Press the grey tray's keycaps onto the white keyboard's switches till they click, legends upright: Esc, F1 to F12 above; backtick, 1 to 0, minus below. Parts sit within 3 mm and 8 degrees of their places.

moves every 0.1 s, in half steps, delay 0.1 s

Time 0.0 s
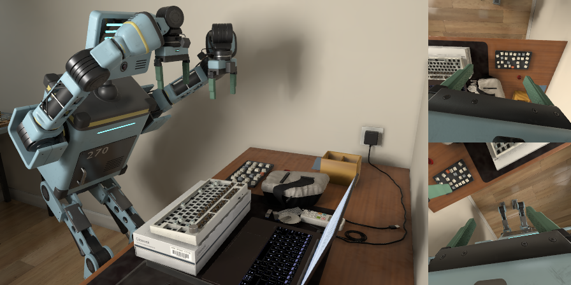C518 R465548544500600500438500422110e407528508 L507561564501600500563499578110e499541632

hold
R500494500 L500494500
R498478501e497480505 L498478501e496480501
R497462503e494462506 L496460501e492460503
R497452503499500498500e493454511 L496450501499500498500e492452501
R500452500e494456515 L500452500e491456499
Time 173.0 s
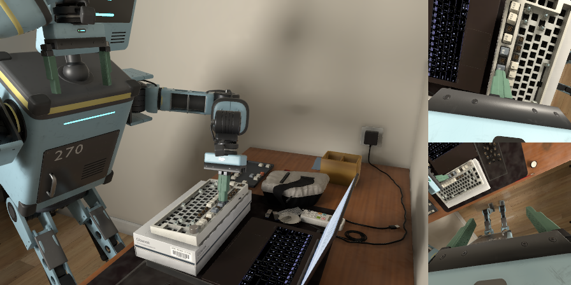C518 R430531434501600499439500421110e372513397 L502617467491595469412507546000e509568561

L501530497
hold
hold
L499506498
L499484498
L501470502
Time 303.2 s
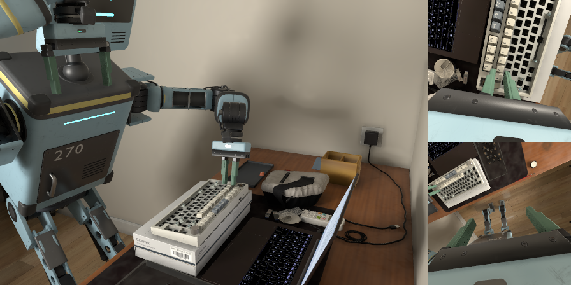C518 R430531434500600499439500421110e372512397 L508615492491595470411506546019e506568585

hold
L500500500500500500481
hold
hold
hold
L500502500
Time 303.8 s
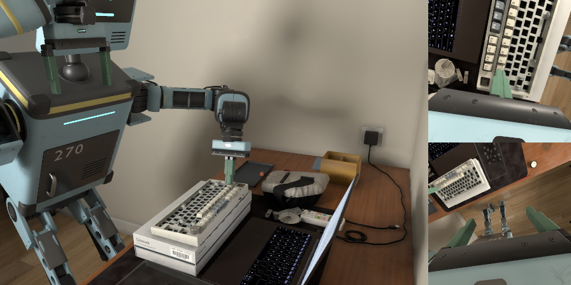C518 R430531434500600499439500421110e372512397 L508615492491595470411506546000e506568585

L500506500
L500512500
L499518498e500500500
L501522497
L501526497
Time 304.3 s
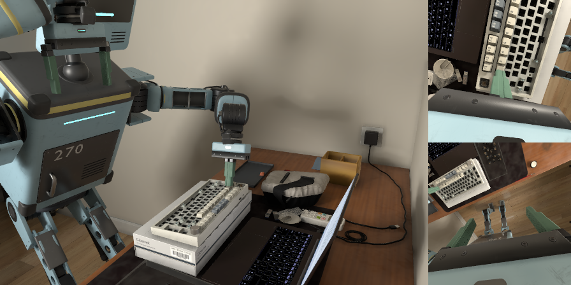C518 R430531434501600499439500421110e372512397 L508617492491595469411507546000e506568586

L501532497
L499532498
L499532498
hold
hold
L499506498
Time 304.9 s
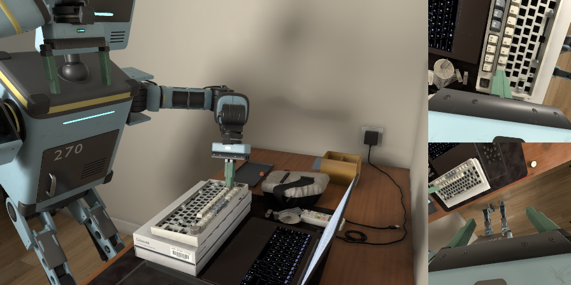C518 R429531434501600499439500421110e372512397 L508617492492595469411507546000e506568586

L499484498
L501472502
L503468509500498500500
L514470529502486499500
L525474551504472499519
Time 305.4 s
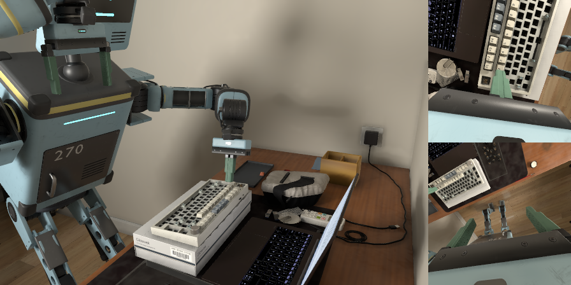C518 R430531434500600499439500421110e372512397 L508613492491595470411506545000e506566586

L538482576504458499500
L546490594503448497500
L549500604503446497500
L550508606501446497500
L552514605499444496500
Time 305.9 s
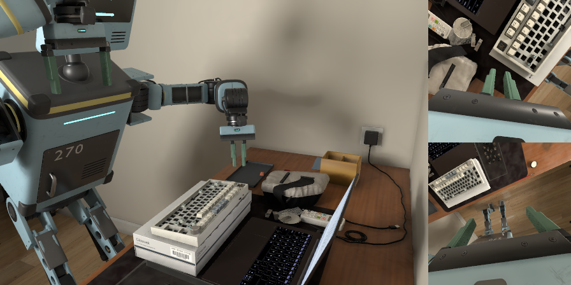C518 R430531434501600499439500421110e372512397 L519609513505596472401507507019e499563604

L551518603498444494500
L549524604496444495500
L549530604494446494500
L549534602492446494500
L546540601489446493500
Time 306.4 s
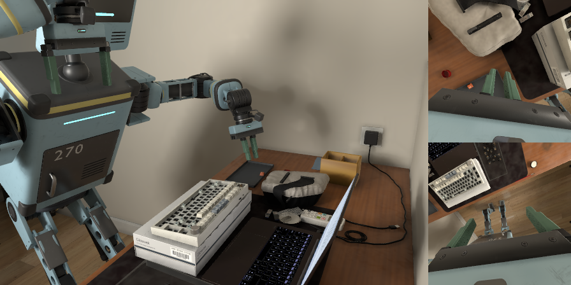C518 R430531434501600499439500421110e372512397 L534615545524594476413510452019e481558626

L544550595487446492500e454490539
L541558590485448492500e465496527
L532558570485450492500e476496516
L522552547485454492500e487500511
L511546528485462494500
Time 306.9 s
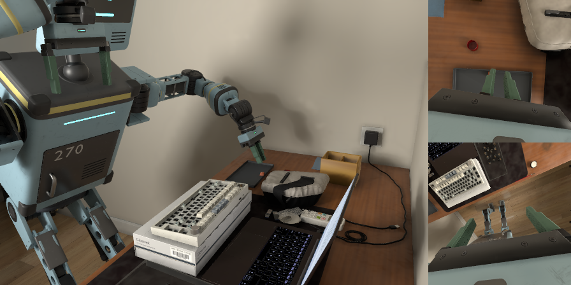C518 R430531434501600499439500420110e372512398 L544628566540589479444506418019e473556632

L507532515490472495500
L503522508495486497500
L501514502497496499500
L500508500
hold
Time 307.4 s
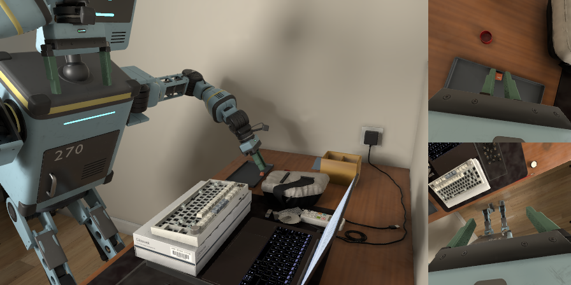C518 R430531434500600499439500421110e372512397 L546637570546586481463499407019e472557632

hold
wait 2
L501504497
L501508497498500501500
L499512498
L498514501
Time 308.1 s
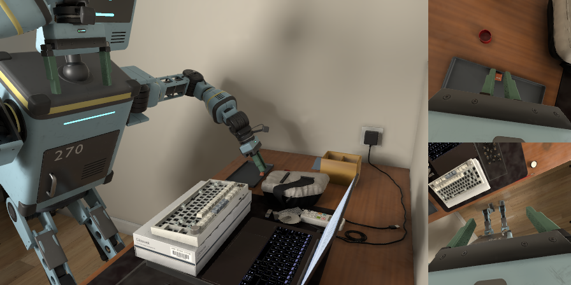C518 R430531434500600499439500421110e372512397 L546638570546586480462499407019e473557632

L498514501
L500514500
L500510500
L500506500
hold
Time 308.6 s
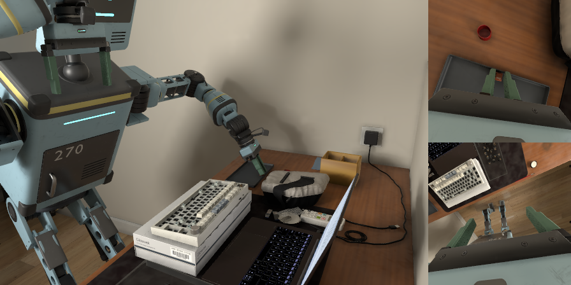C518 R430531434500600499439500421110e372512397 L546641570546586480462499407019e474558631

hold
L500500500500500500497
L500500500500500500496
hold
hold
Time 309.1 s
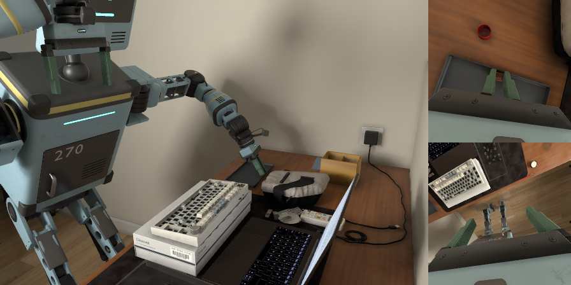C518 R430531434500600499439500421110e372512397 L546641570546586480462499407016e474558631

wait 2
L500492500
L499482498503502501500
L497470491511516503500
L494460481522534503500
L488450464532552506500
L481446449537566511500
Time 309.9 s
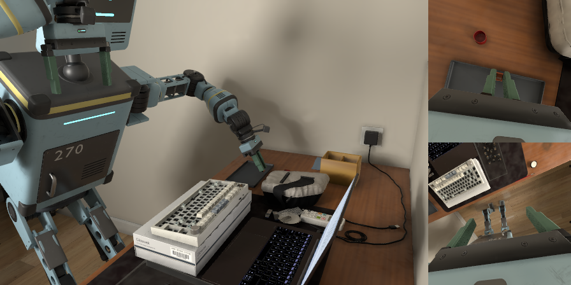C518 R430531434500600499439500421110e372512397 L545635568543589482451506413016e474557631

L478450440535572511500
L476454434534574512500
L473460433532574515500
L471464432528576516500
L470468430525576517500
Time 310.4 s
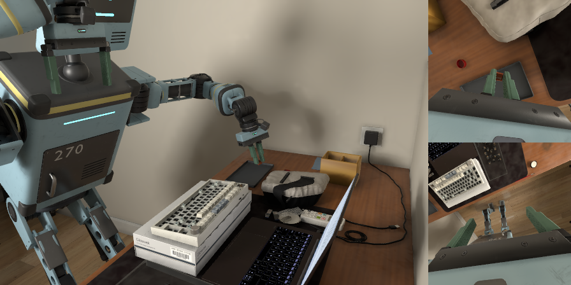C518 R430531434500600499439500421110e372512397 L539622552525596491408520466016e485560622

L470470430521576518500e552504436
L470472430519578519500
L470474430515578520500
L470478430511578521500
L471478432508576523500
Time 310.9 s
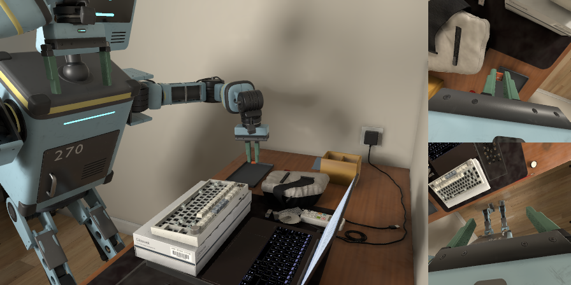C518 R430531434500600499439500421110e372512397 L531614533504600500408504540016e499562604

L471482432506576525500
L473484431503578527500e530496418
L472486429499576528500
L473488431497576528500
L473494431493576530500e515492413
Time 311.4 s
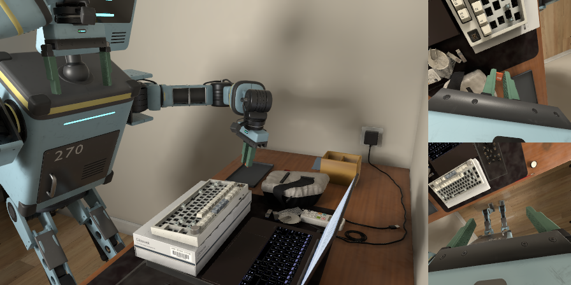C518 R430531434500600499439500421110e372513398 L523609514484598510460485590016e507562582

L475502432489574531500e510480417
L481508443487570530500e505482427
L487512460485564530500e501488441
L492514477485552526500e499496460
L496516489489538518500
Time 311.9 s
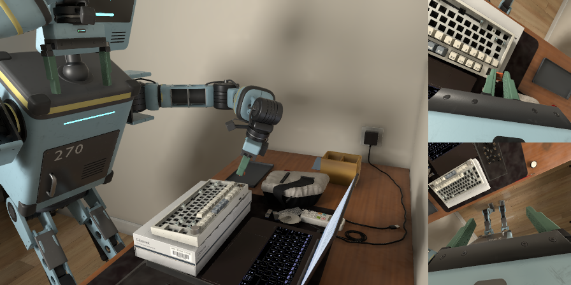C518 R430531434500600499439500421110e372512397 L517610498465592518529492595016e510559561

L498514494495522510500
L499510496
L500506500
hold
hold
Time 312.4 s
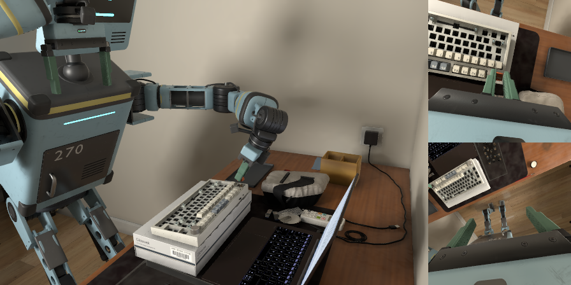C518 R430531434500600499439500421110e372512397 L516613496461590521547500588016e509561557

hold
hold
L501504497500498500500
L501508496
L499512498500498500500
L500512500
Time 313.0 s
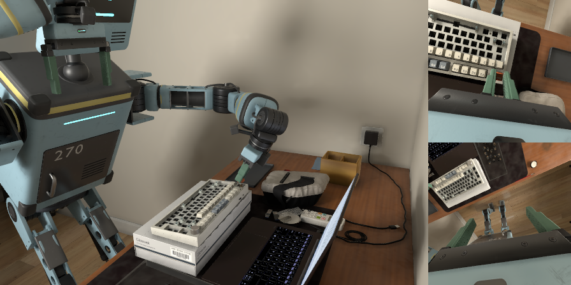C518 R430531434500600499439500421110e372512397 L516614496461590521546500589016e509561556

L502512499
L502512499
L500510500
L500506500498500501503
L500504500
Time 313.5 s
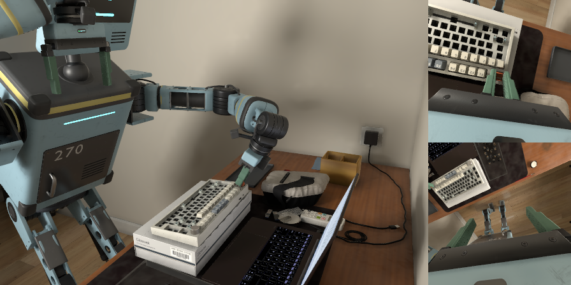C518 R430531434500600499439500421110e372512397 L516617496461590521546500589016e509563556

L500502500500500500500
hold
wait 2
L500498500
L498490501
L496482501
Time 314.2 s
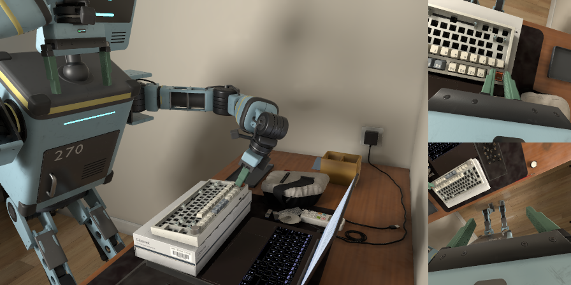C518 R430531434500600499439500421110e372512397 L516617496460590520546500589019e509563556

L498486501
hold
hold
L500500500500500500481
hold
hold
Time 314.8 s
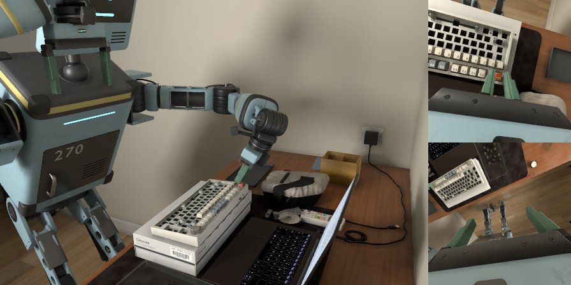C518 R430531434500600499439500421110e372512397 L516615496460590520546500589014e509562557

hold
hold
L498500501
L498502501
L498506501
L498512501
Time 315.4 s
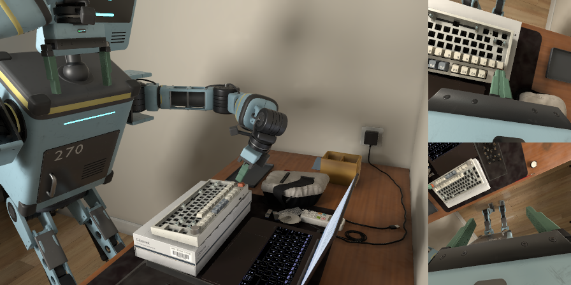C518 R430531434500600499439500421110e372512397 L516615496461590520546500589000e509562557

L500518500
L501520502
L499522503
L499528503
L499528503
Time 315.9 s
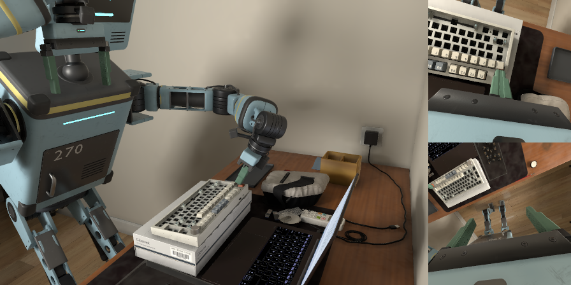C518 R429531434501600499439500421110e372512397 L516617496461590520546501589000e509563557

hold
hold
L497504503
L497480503
L495458504e502474506
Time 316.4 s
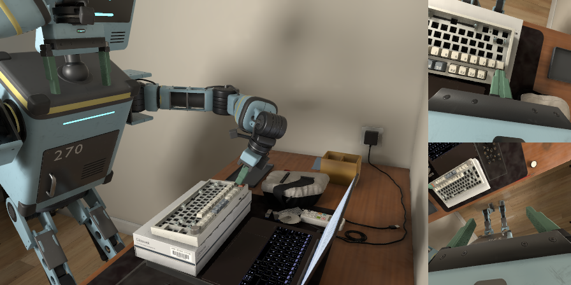C518 R430531434501600499439500421110e372513397 L516617496461590520546500589000e509563557

L492440507500500500540e501458510
L479428520500500500540e500442525
L463420534500500500540e498444545
L446428548500500500540e496460563
L436442560500500500540
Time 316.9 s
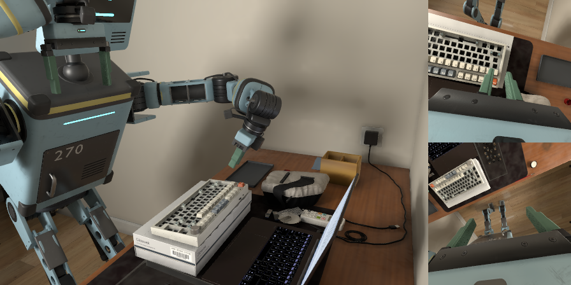C518 R430531434501600499439500421110e372512398 L511601501461590520546500589032e509552564

L429456566501500502540
L424466568501500502540
L422476568501500502535
L422482570e479494575
L421486573
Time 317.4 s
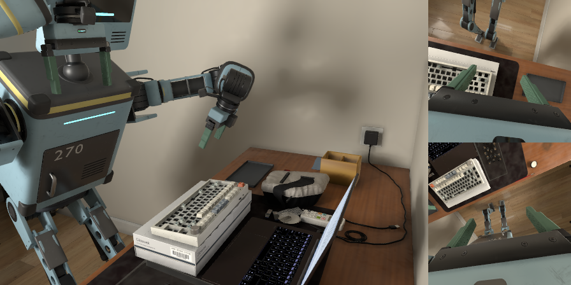C518 R430531434500600499439500421110e372512397 L491589518461590520546500589104e506548584

L422490570
L432496561
L448498547500500500500
L464500531
L479500518
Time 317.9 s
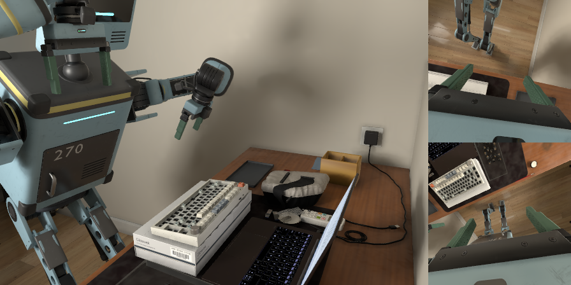C518 R430531434500600499439500421110e372512397 L472587536461590520545500589110e500549601

L489500510
L496500506
L499500503
hold
hold
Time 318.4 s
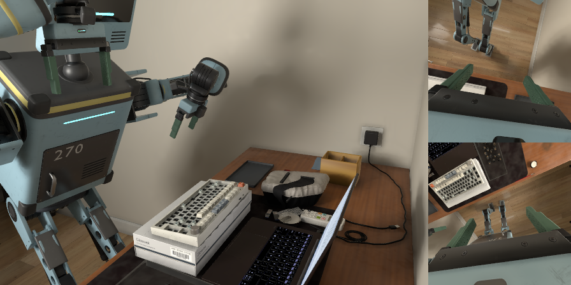C518 R430531434500600499439500421110e372512397 L469587539460590520545500589110e498550604

hold
hold
hold
hold
hold
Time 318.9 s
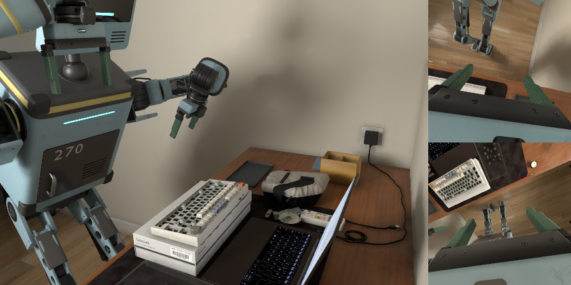C518 R430531434500600499439500421110e372512397 L469587539460590520545500589110e498550604

hold
hold
hold
hold
hold
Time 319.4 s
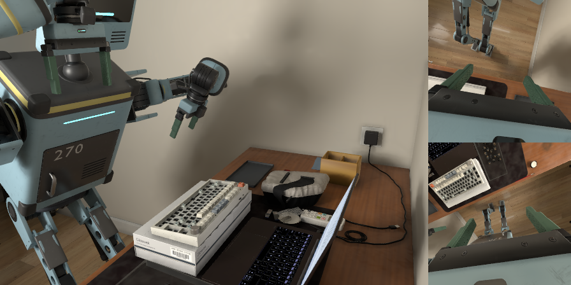C518 R430531434500600499439500421110e372512397 L469587539460590520545500589110e498550604

done
